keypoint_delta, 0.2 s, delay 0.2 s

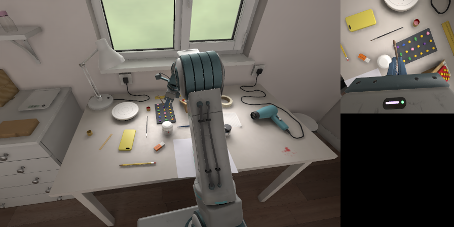R -20 524 645, -29 96 6, 20 0 98, 5. Base. Head -11 42. Camera 1421, 0 67 74, 100 0 0

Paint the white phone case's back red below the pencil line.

R479516546413449511408449503 B500500500
